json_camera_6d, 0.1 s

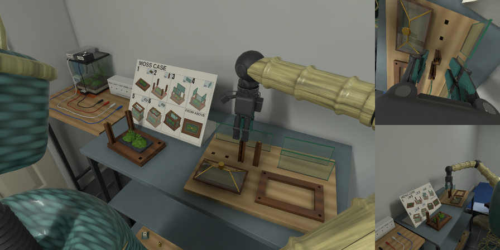R 190 19 812, 4 81 59, 41 -55 72, 50. Camera 660, -5 -81 -59
{"arm": {"position": [0.190, 0.019, 0.812], "rotation": [-0.910, -0.211, 0.358, 0.413, -0.553, 0.724], "gripper": 0.050}}

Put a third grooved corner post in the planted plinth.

{"arm": {"position": [0.194, 0.022, 0.813], "rotation": [-0.906, -0.210, 0.366, 0.419, -0.555, 0.719], "gripper": 0.050}}
